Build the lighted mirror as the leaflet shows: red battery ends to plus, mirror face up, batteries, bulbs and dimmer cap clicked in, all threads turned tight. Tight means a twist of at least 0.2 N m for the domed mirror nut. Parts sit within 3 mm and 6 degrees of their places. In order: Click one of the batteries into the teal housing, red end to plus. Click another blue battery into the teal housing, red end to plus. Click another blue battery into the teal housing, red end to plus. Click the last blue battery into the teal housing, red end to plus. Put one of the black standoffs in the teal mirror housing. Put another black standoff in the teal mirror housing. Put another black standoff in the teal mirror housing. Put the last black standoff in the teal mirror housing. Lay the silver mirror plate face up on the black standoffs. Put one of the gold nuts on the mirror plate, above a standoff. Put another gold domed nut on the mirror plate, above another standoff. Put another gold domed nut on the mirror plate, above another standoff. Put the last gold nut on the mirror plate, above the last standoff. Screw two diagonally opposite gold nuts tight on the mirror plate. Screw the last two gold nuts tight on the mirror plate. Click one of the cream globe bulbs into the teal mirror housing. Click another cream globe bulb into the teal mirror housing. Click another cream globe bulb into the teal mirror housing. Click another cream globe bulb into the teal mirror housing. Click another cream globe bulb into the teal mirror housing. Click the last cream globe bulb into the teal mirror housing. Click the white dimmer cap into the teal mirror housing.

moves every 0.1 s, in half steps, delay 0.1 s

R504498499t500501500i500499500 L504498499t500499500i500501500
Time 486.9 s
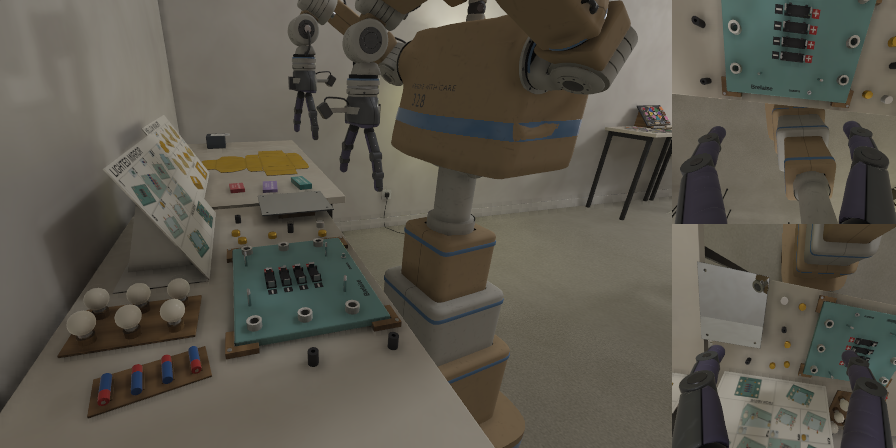C523 R478535489500600500541500409126t500426646i500574647e487449541 L511546419500600500459500591126t500575646i500426647e544457380

Rt500512500i500488500 L505500493500494500500t500488500i500512500
L505506481500488500500
Rt500510499i500489499 L508514460500472500500t500489500i500511500
Rt500507499i500490499 L513524437500454500500t500493500i500511500
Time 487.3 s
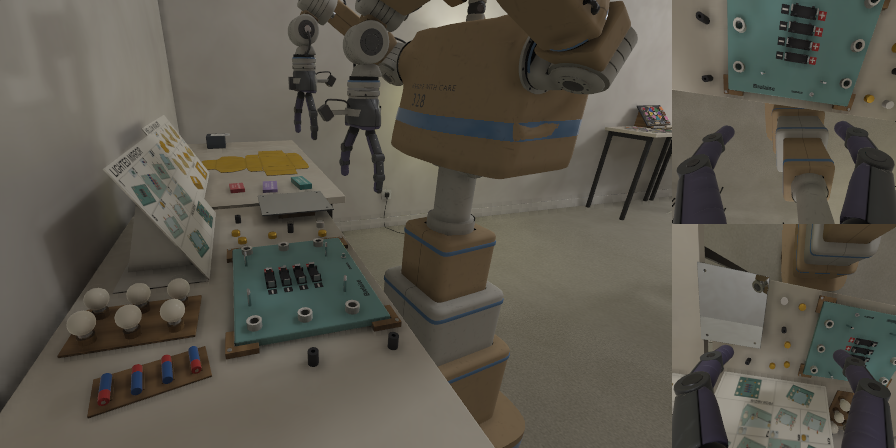C523 R478535489500600500541500409107t500438646i500561647e487450541 L511547415500600500450500586108t500562646i500438647e545459377

Rt500506500i500489500 L518534415500440500500t500494500i500511500
Rt500506500i500488500 L522542398500428500500t500495500i500511500
Rt500506500i500488500 L521542394500424502500t500494500i500511500
Rt500507500i500488500 L521544392498422500500t500493500i500511500
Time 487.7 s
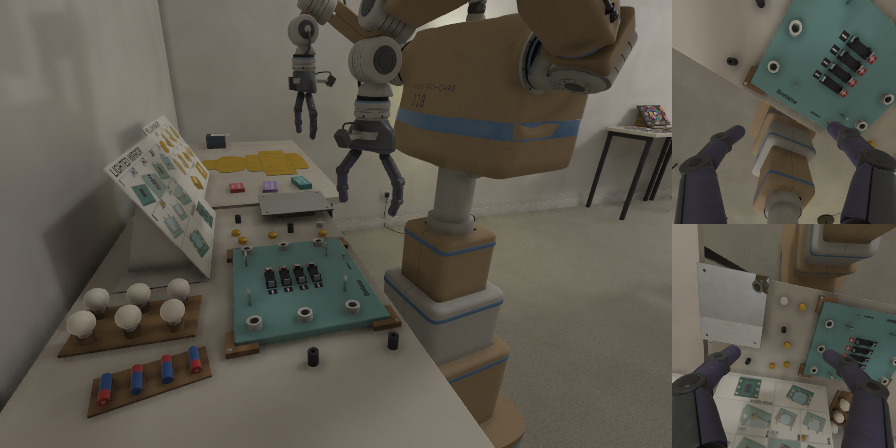C523 R478535489500600500541500409086t500445646i500548647e487450541 L515556395500600501414500551087t500555646i500451647e552467361

Rt500508500i500488500 L521544392498422500500t500492500i500511500
Rt500508500i500488500 L521544390498420500500t500492500i500511500
Rt500508500i500488500 L520544388500420500500t500492500i500512500e547536451
Rt500508500i500488500 L519544392500422500500t500492500i500512500e545532459
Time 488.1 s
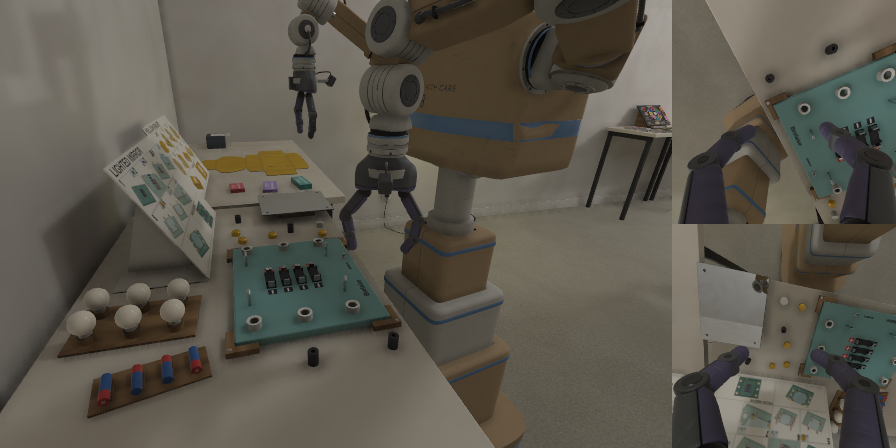C523 R479535489500600500541500409062t500455646i500534647e487450541 L519566372500600501400500495064t500545646i500464647e562475348

Rt500508500i500489500 L519542394498422500500t500493500i500512500
Rt500512500i500495500 L519542394498422500500t500489500i500513500
Rt500512500i500496500 L521544392498422500500t500488500i500506500
Rt500512500 L519544394498422500500t500488500i500506500
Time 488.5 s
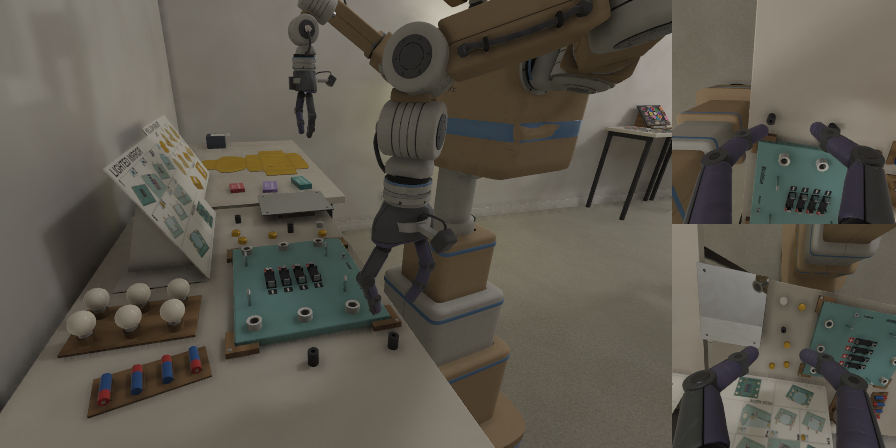C523 R479535488500600500541500409040t500468646i500525647e487450541 L523576348501600501419501441039t500533647i500478647e571483341

Rt500503499i500492498 L519544394498420500500t500487499
Rt500512496i500478492 L519542394498422502500t500491497i500515495
Rt500505499i500494498 L518538400496426503500t500495500i500501500
Rt500512497i500489496 L514534413496436501500t500492498i500511496
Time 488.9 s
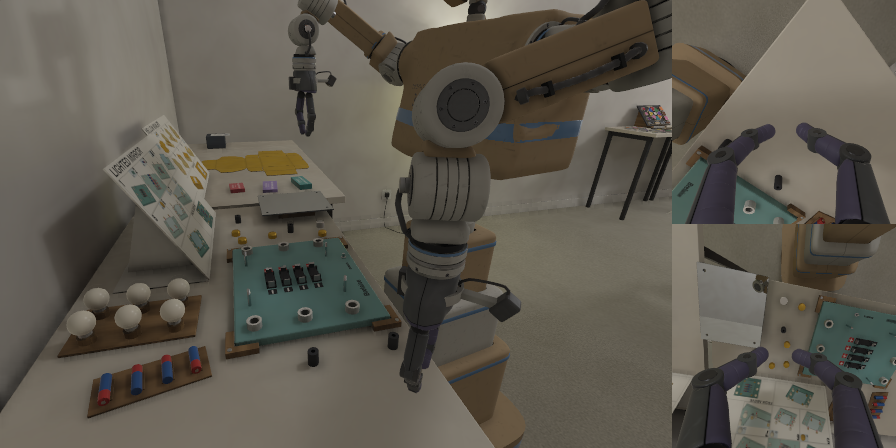C523 R479535488500600500541500409014t500479644i500510642e487450541 L527586326500600501464501407017t500521645i500487645e573491339

Rt500497502i500513504 L509526434498450500500t500500501i500494502
R501498504t500496502i500512504 L506514459498468500500t500501501
L501504482498484502500
L501500496
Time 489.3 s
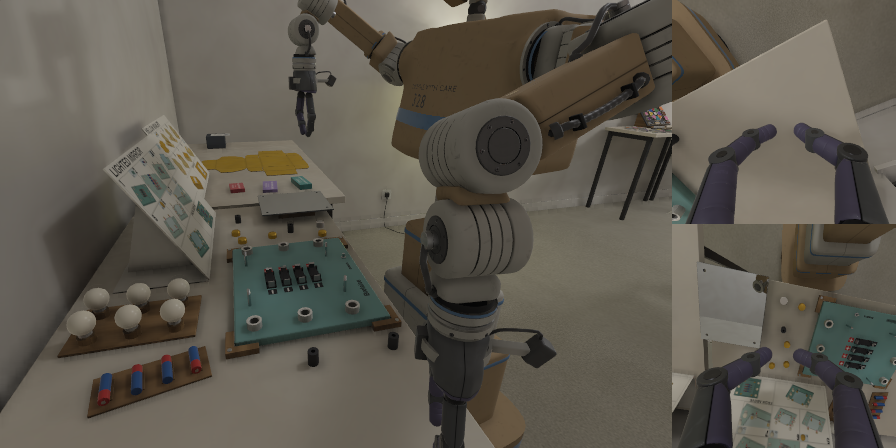C523 R479535488500600500541500409027t500477646i500521646e487450541 L528590315500600501490501400021t500520646i500482647e570496341

hold
L501496504498500500500
hold
hold
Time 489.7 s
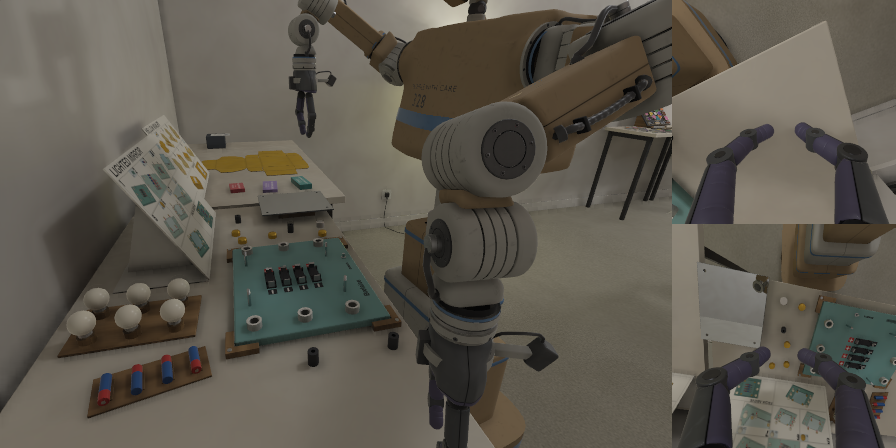C523 R479535488500600500541500409029t500477646i500523647e487450541 L528590315500600500491500400023t500520646i500481647e571496341

hold
hold
R503496506 L503494506
L503492508
hold
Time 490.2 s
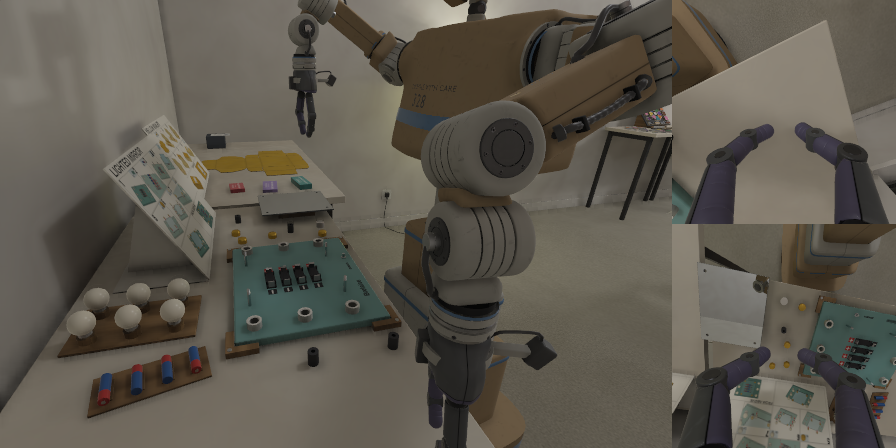C523 R479534489500600500541500409029t500477646i500523647e487450542 L528590315500600500491500400023t500520646i500481647e571496341

hold
hold
B500502497
B500506491
B499513481
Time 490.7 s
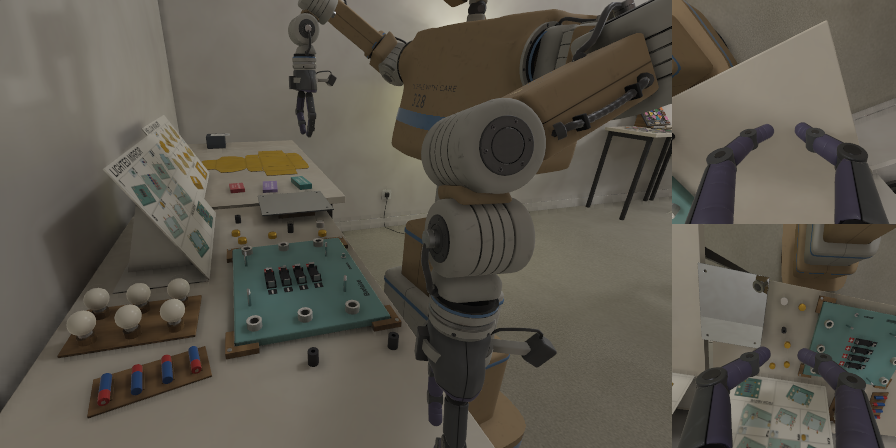C523 R479534489500600500540500409029t500477646i500523647e488450542 L527590315500600500490500401023t500520646i500481647e570496340

B499519471
B499526461
B499532453
B499537446
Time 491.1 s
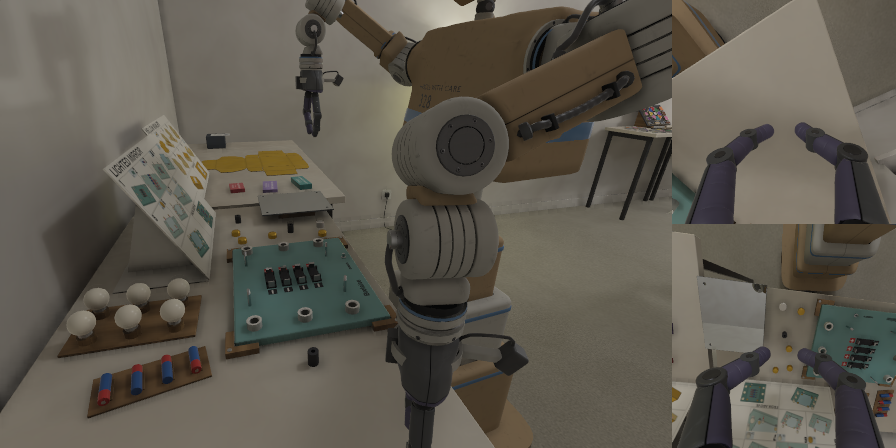C523 R485534490500600500532500405029t500477646i500523647e501450542 L517590313500600500481500402023t500520646i500481647e560496332

B499541439
B499546432
B499550425
B500552422
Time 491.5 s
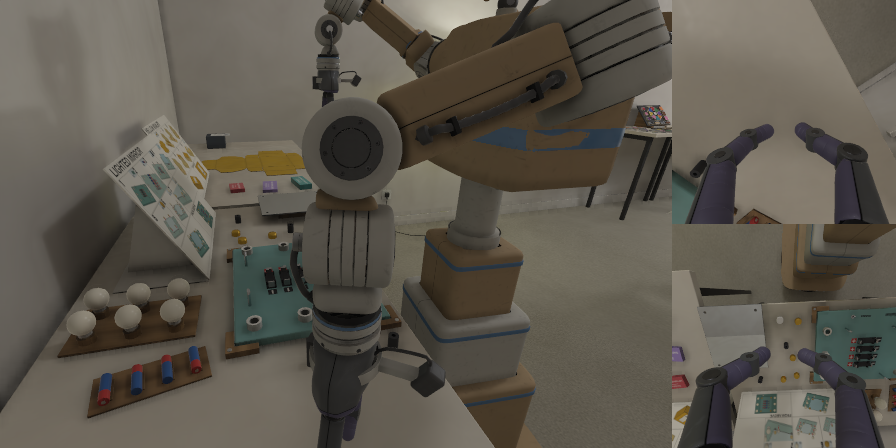C523 R497534491500600500513500401029t500477646i500523647e523450538 L495590311500600500462500407023t500520646i500481647e540496321

B500554420
B500555418
B500556417
B500555418
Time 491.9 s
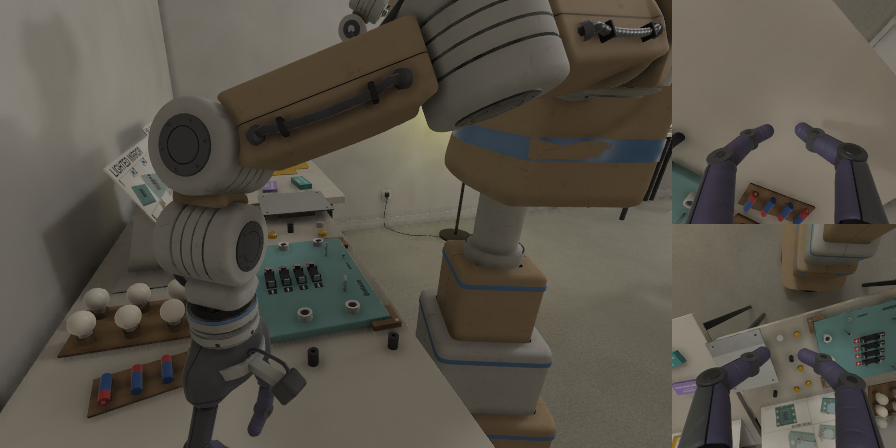C523 R512534488500600500489500401029t500477646i500523647e549450528 L468590314500600500442500419023t500520646i500481647e514496313

L502496502500500500500 B499554419
B499551424
B499549428
B500546432
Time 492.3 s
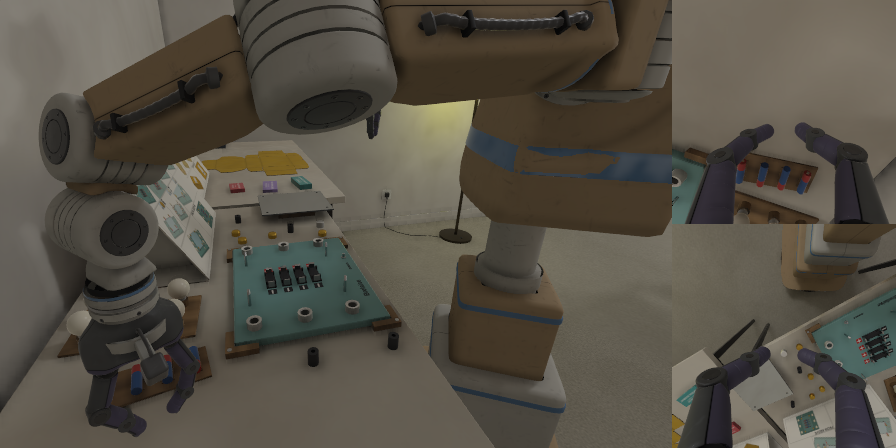C523 R526534482500600500467500406029t500477646i500523647e571450513 L442590323500600500424500434023t500520646i500481647e488496312

B500541438
B499536446
B499531454
B499525463
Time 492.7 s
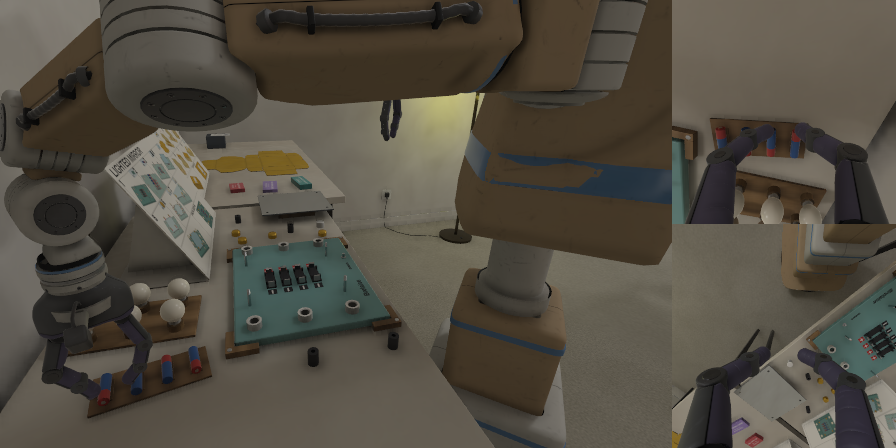C523 R535534476500600500451500413029t500477646i500523647e584450500 L425590334500600500414500449023t500520646i500481647e469496315

B499519472
B499512482
hold
hold
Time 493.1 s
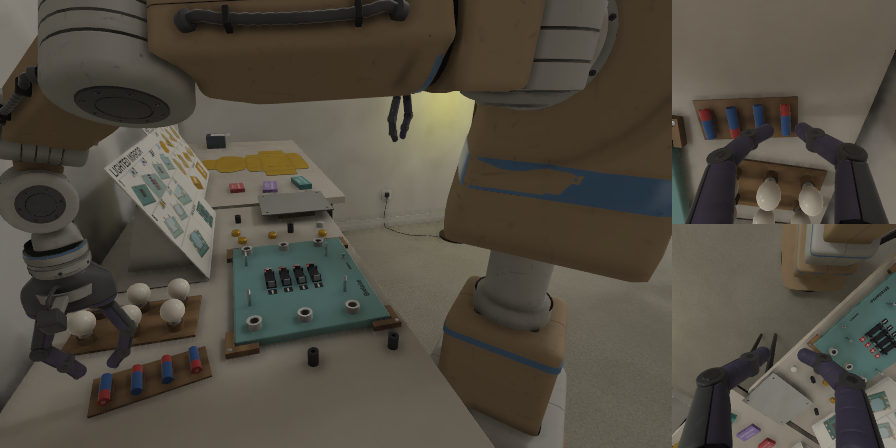C523 R539534473500600500445500417029t500477646i500523647e588450495 L418590339500600500411500455023t500520646i500481647e463496317

hold
hold
hold
hold
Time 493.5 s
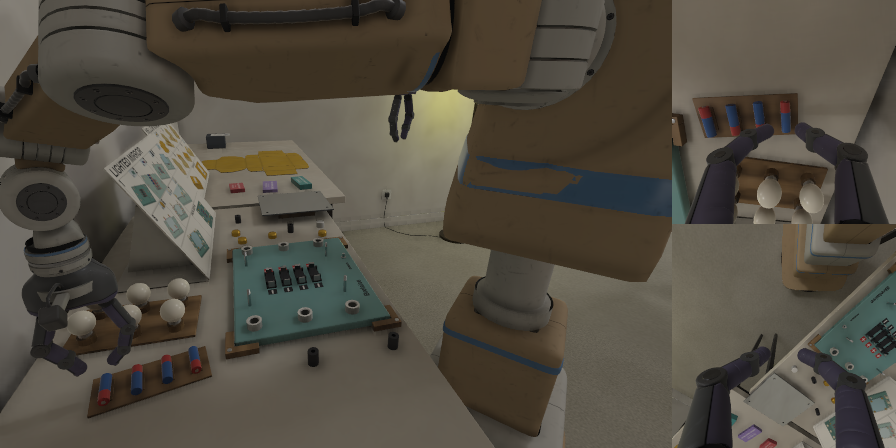C523 R539534473500600500445500417029t500477646i500523647e588449494 L419590339500600500411500455023t500520646i500481647e463496317

hold
hold
L499504508
L496514515
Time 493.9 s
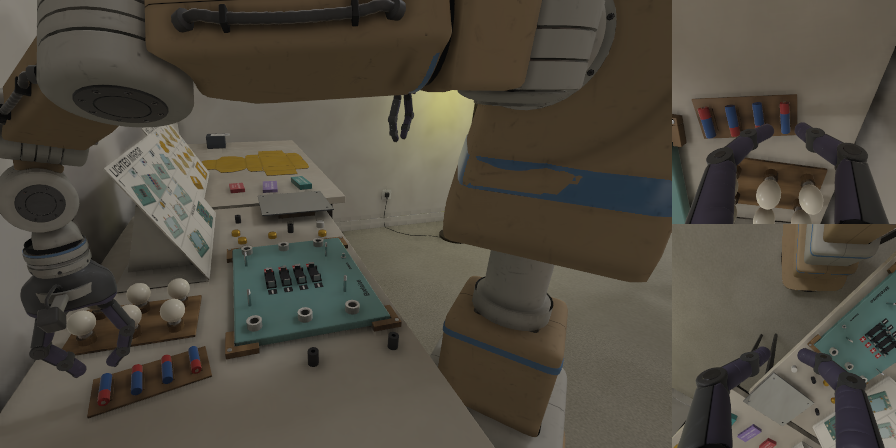C523 R539534473500600500445500417029t500477646i500523647e588449494 L418590339500600500411500455023t500520646i500481647e463496318

L496532515
L497546508
L500542502
L504528499
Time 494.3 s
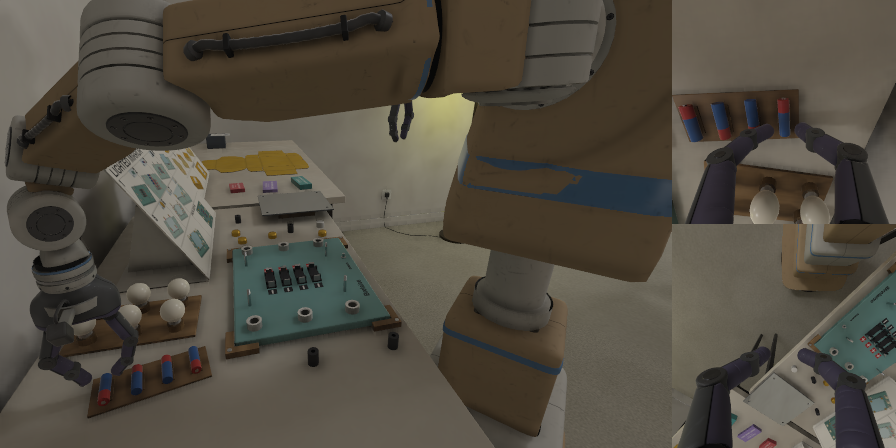C523 R539534473500600500445500417029t500477646i500523647e588450495 L417599341500600500411500455023t500520646i500481647e463503325

L506512501
hold
L504496499
hold
hold
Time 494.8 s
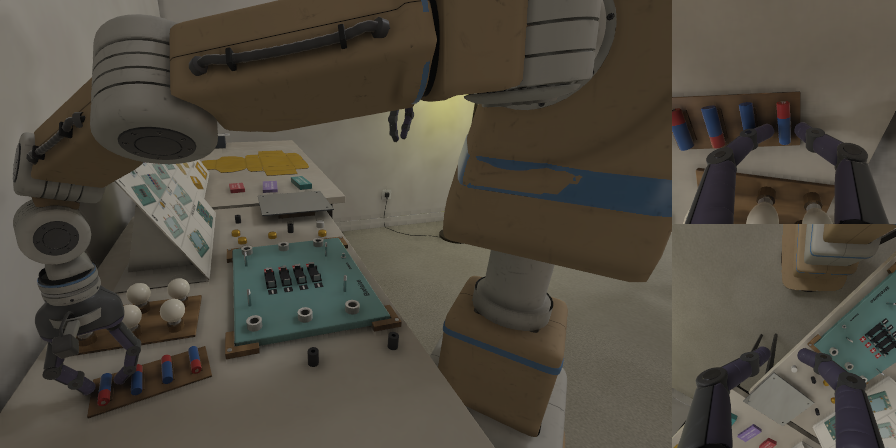C523 R539534473500600500445500417029t500477646i500523647e588449495 L417601341500600500411500455023t500520646i500481647e463504325

Lt500494500i500505500
hold
Lt500494500i500505500
Lt500494500i500506500
Lt500494500i500505500
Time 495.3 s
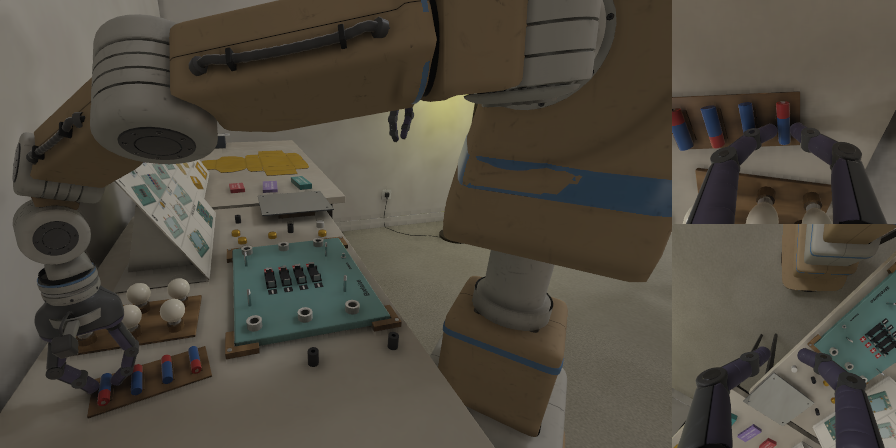C523 R539534473500600500445500417029t500477646i500523647e588449495 L417601341500600500411500455012t500514646i500486647e463504325

Lt500498499i500502499
Lt500496497i500507496
Lt500493496i500513494
hold
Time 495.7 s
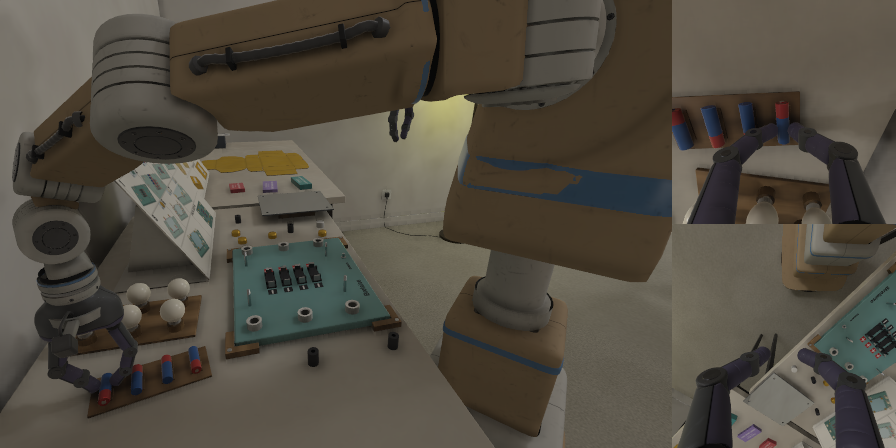C523 R539534473500600500445500417029t500477646i500523647e588450495 L417601341500600500411500455009t500512646i500487646e463504325

L504484499i500511496
L506468501500506500500t500495498i500507497
L512454510500528500500
L521448521500554500500
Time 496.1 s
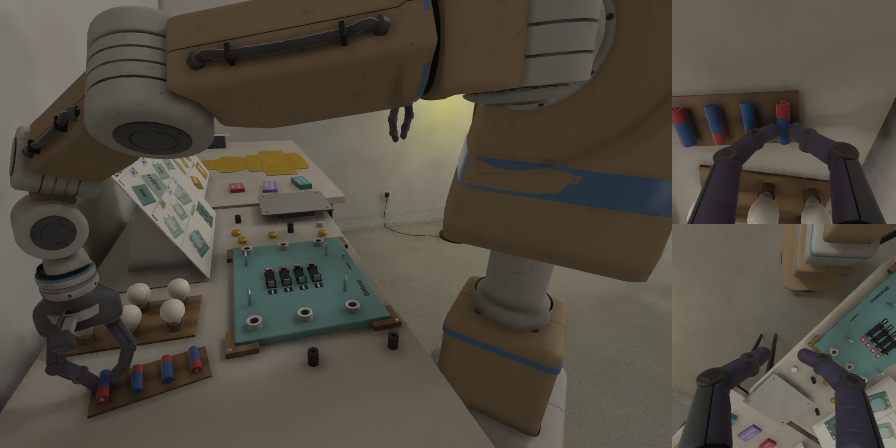C523 R539534473500600500445500417029t500477646i500523647e588449495 L417597342500600500409500459008t500512646i500488646e463500323

L533450536500576500500
L544456550498588500500
L549466562498592500500
L552474565500592498500
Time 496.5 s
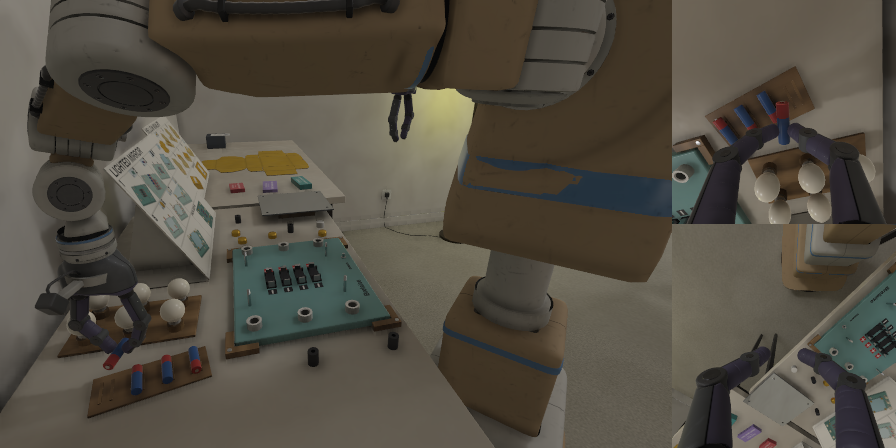C523 R539534473500600500445500417029t500477646i500523647e588449495 L424588351499600500401499514008t500512646i500487646e462491321

L552482565500592498500
L552486569500594498500
L552490567500592500500
L554494565502590500500e503502538
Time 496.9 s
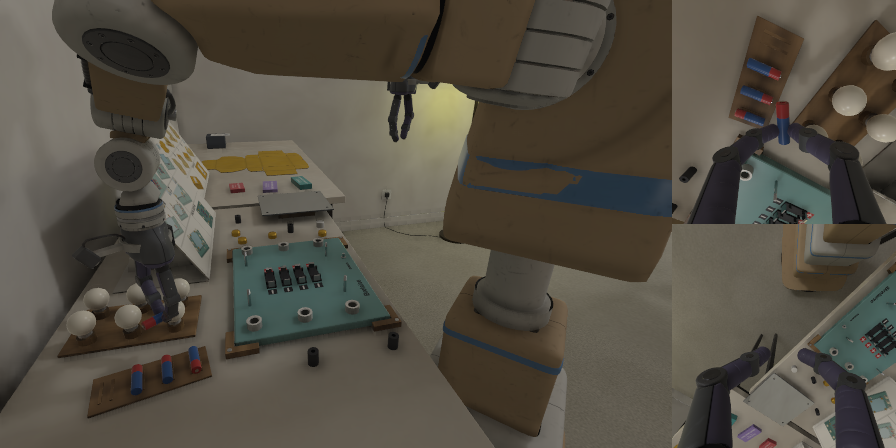C523 R539534473500600500445500417029t500477646i500523647e588449494 L434585365500600499432500573008t500512646i500487646e463486328

L554494567502592498500e504506544
L552496565500590498500
L552498567500594500500
L552498567502592500500
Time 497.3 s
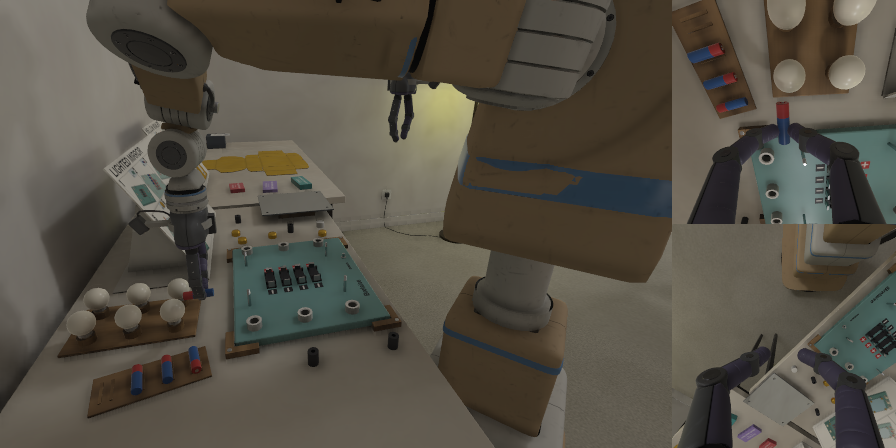C523 R539534473500600500445500417029t500477646i500523647e588450494 L445585379500600499493501600008t500512646i500487646e464486338

L552496567502594500500e514498559
L552496565500592500500e517502560
L552498565500592500500e521498564
L552502563500590500500e528496567
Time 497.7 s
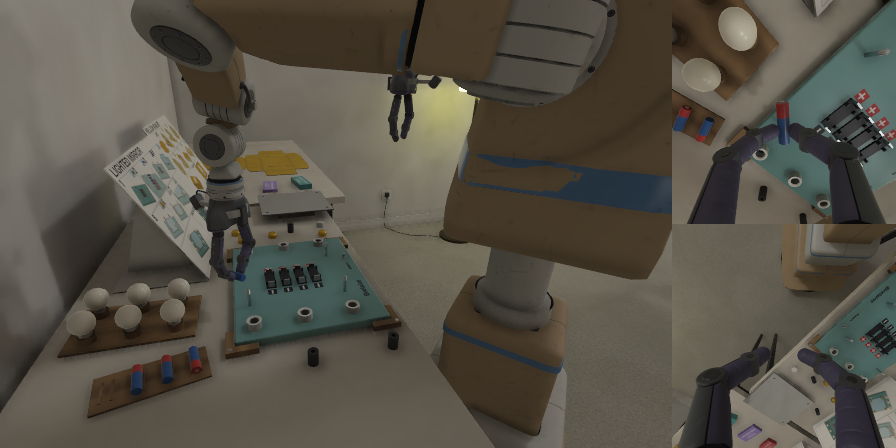C523 R539534473500600500445500417029t500477646i500523647e588449495 L455585394500600499558501582008t500512646i500487646e468485351

L547504560502584500500
L539510549502572500500
L525512531502552500500
L514512514500532500500
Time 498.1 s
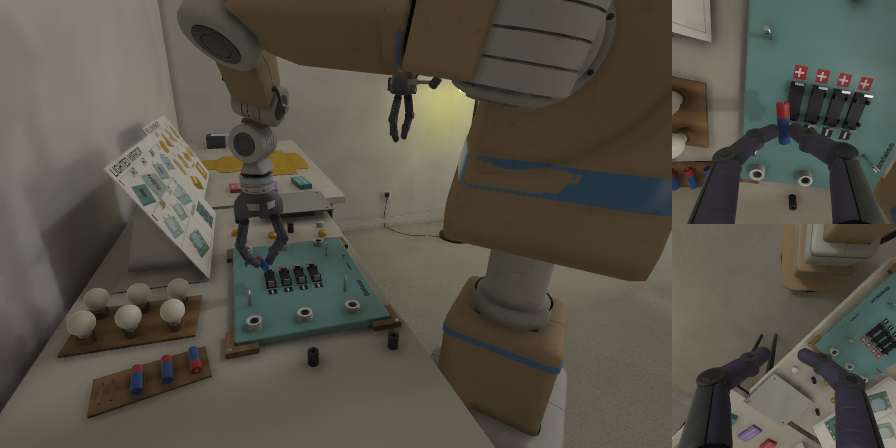C523 R539534474500600500445500417029t500477646i500523647e588449494 L464587406500600500593500537008t500512646i500487646e473485361

L505508503500516500500
hold
L502498498
hold
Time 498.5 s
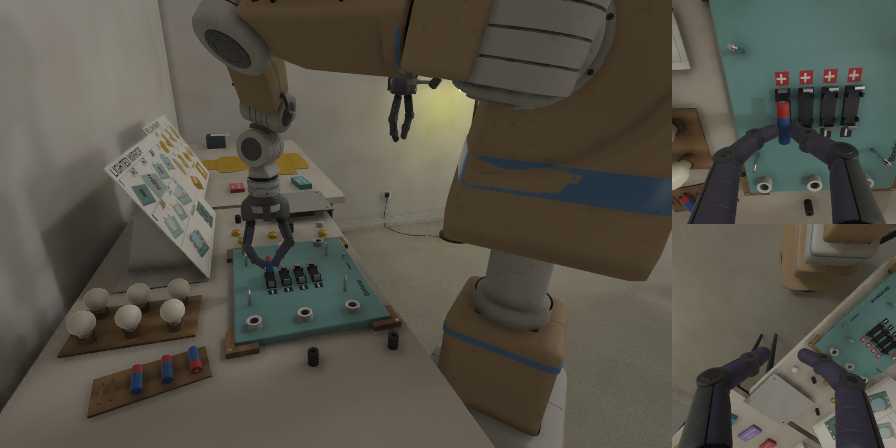C523 R539534474500600500445500417029t500477646i500523647e588449494 L465589407500600500596500527008t500512646i500487646e474486363

hold
hold
L499498496
L499498494
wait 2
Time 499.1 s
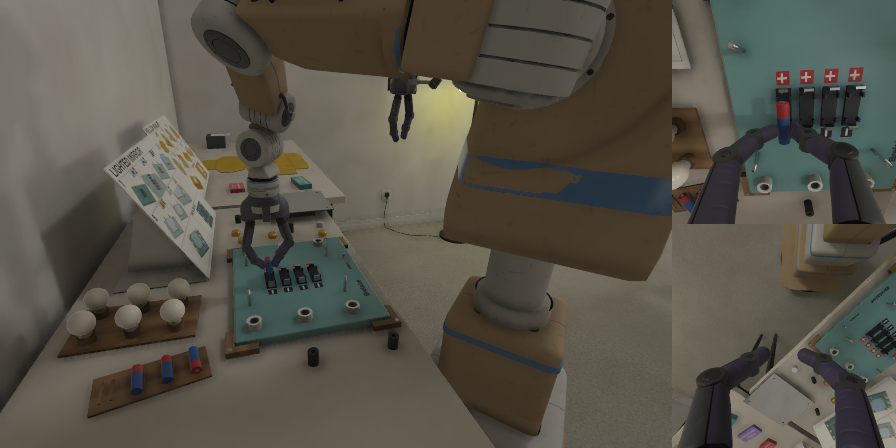C523 R539534474500600500445500417029t500477646i500523647e588449495 L465589407500600500596500527008t500512646i500487646e473486362

hold
L502510500
L502522502
L502526502
L502520500
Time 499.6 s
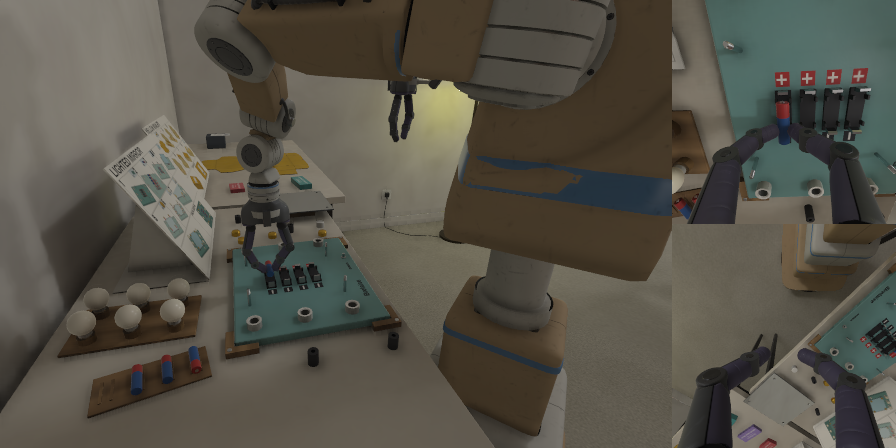C523 R539534474500600500445500417029t500477646i500523647e588449495 L465593407500600500596500527008t500512646i500487646e474489364

L502516498
L502514498
L501512496
L501510496
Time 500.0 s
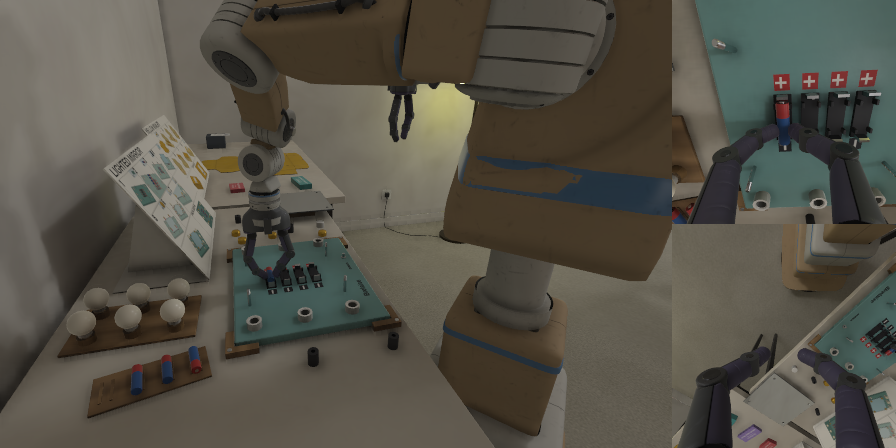C523 R539534474500600500445500417029t500477646i500523647e588449495 L465596407500600500596500527008t500512646i500487646e474491364

L501512496
L502512498t500493498i500510497
L502510498
L501506496
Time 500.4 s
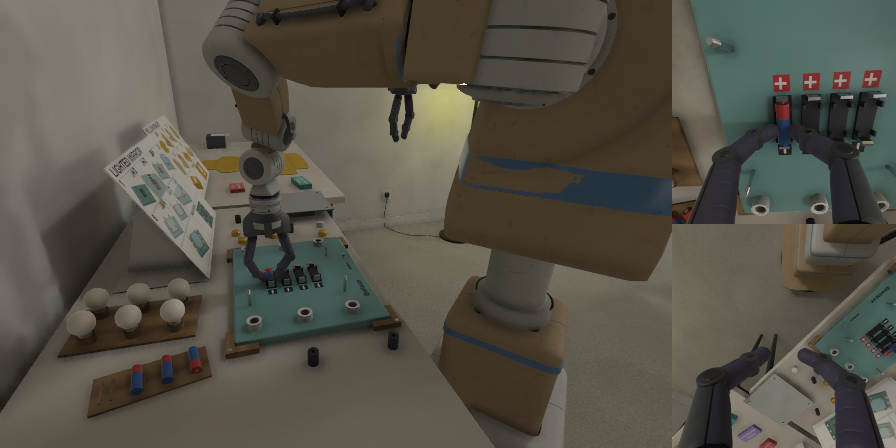C523 R539534474500600500445500417029t500477646i500523647e588450495 L465597407500600500596500527008t500512646i500487646e475492365

L501500496
L501494496
hold
hold
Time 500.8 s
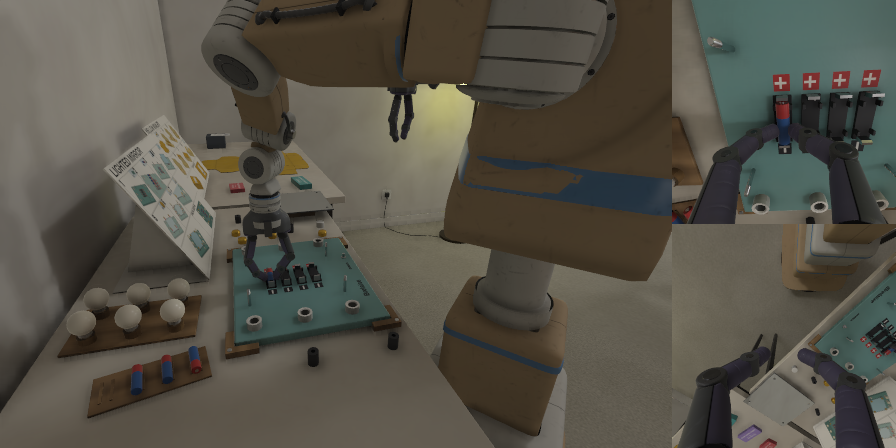C523 R539535474500600499445500417029t500477646i500523647e588450494 L465597407500600500596500527008t500512646i500488646e474492365

Lt500492496i500510496
hold
Lt500494497i500508497
L502496498t500498499i500503499
L502494498t500501500i500499500
L502484498t500503500i500497500
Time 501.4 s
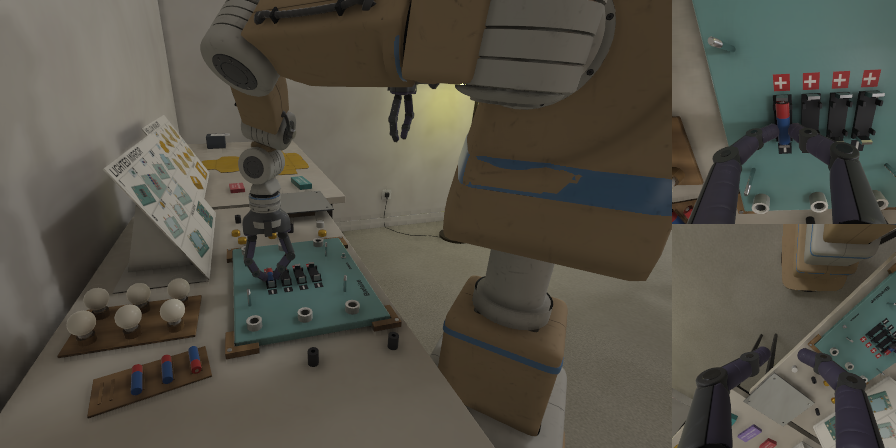C523 R539534474500600500445500417029t500477646i500523647e588449495 L465597407500600500596500527010t500513646i500487647e474491365

L499476496500498500500t500504500i500496500
L496470486500486500500t500504500i500497500
L488470475500468500500
L478476461500446500500
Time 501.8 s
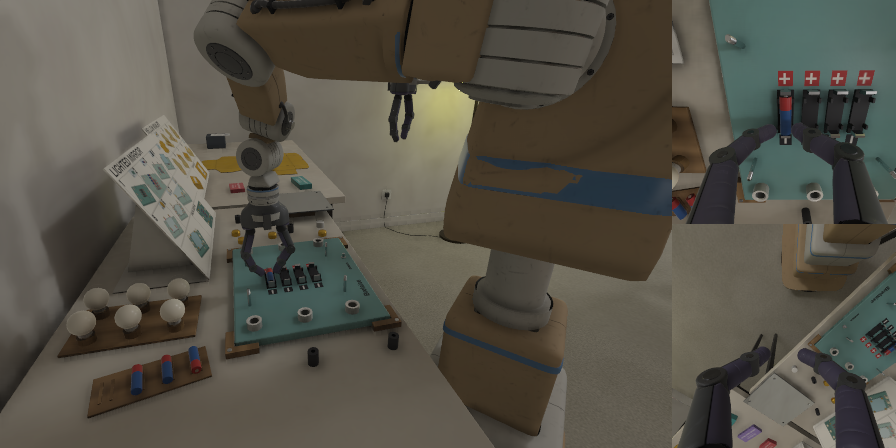C523 R539534474500600499445500417029t500477646i500523647e588449495 L464591405500600500593500537017t500517646i500484646e473488361

L471484450500426500500
L468490444500416500500
L467494442500414500500
L467496440500414500500
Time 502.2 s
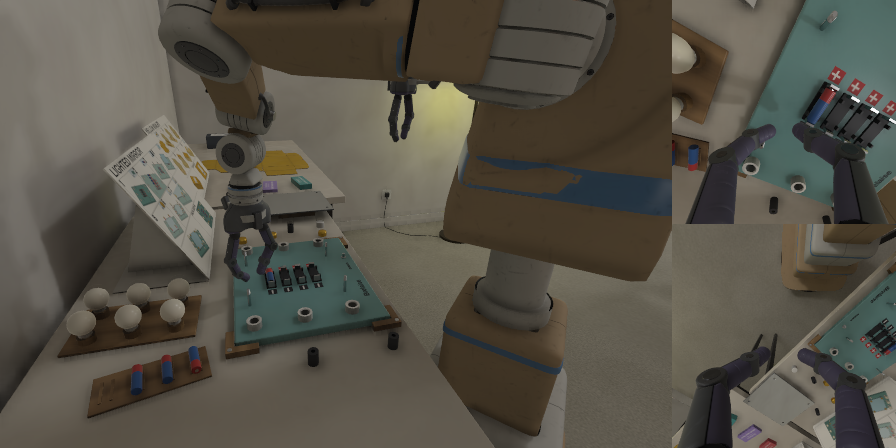C523 R539534474500600499445500417029t500477646i500523647e588450495 L457589394500600500557500582018t500517646i500483646e467488350

L467496438500412500500
L467496442500414500500
L467498442500412500500
L465498440500412500500
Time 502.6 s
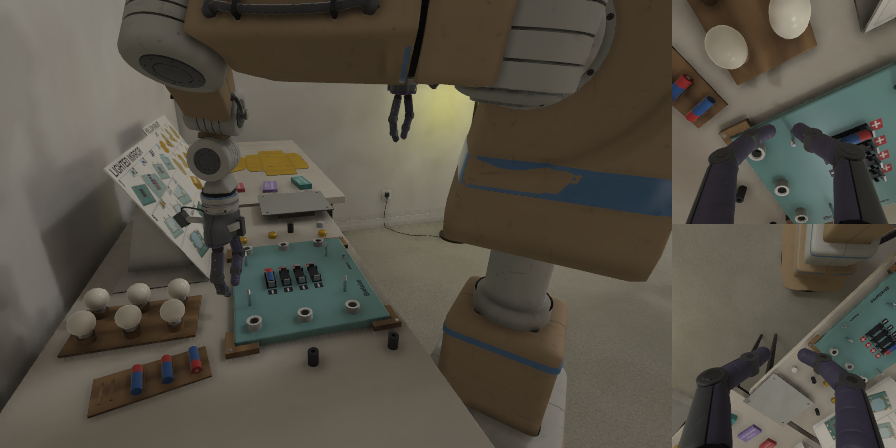C523 R539534473500600500445500417029t500477646i500523647e588450495 L449589382500600500496500600018t500517646i500483646e464491337

L465498442500412500500
L465498440500412500500
L467498440500412500500
L467496442500412500500
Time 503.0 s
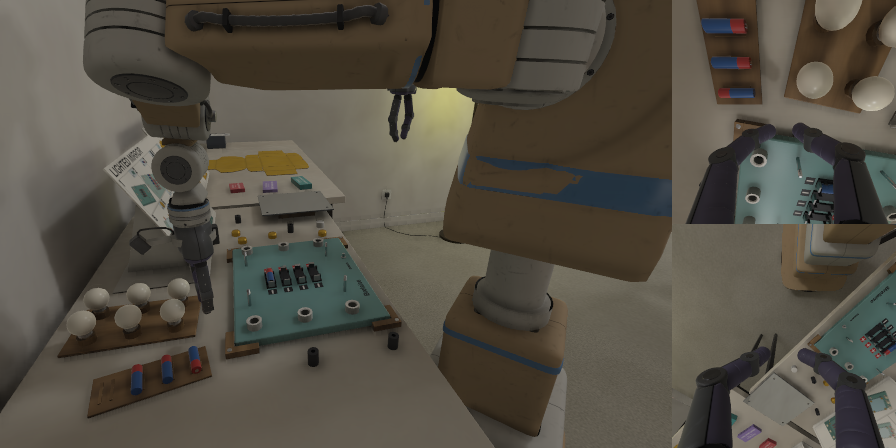C523 R539534473500600500445500417029t500477646i500523647e588450495 L442589370500600501437499578018t500517646i500483646e462494326

L468496444498414500500
L467496442498412500500e500506474
L467498442500412500500e500504474
L467498442500412500500
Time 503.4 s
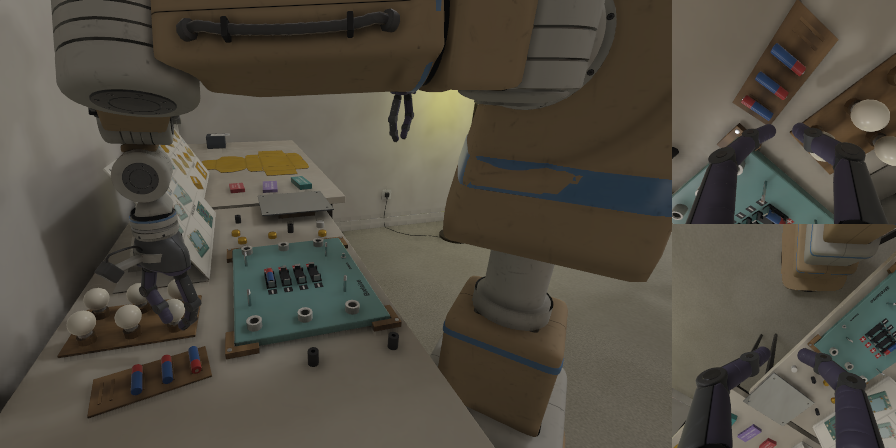C523 R539534473500600500445500417029t500477646i500523647e588449495 L434589358500600500403500525018t500517646i500483646e463495318

L469498442500414500500
L472498447500422500500
L476498459500434500500
L486500472498454500500
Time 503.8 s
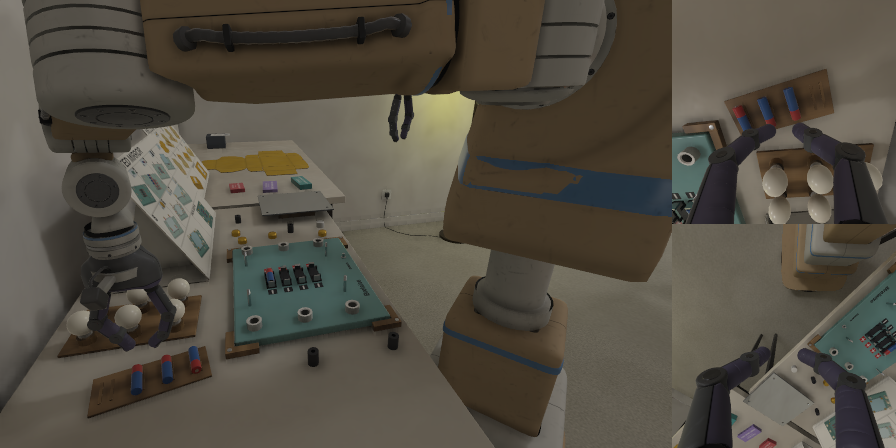C523 R539534473500600500445500417029t500477646i500523647e588449495 L428589347500600501405501468018t500517646i500483646e463497313

L493502483498470500500
L499500494500486502500
hold
L504498499
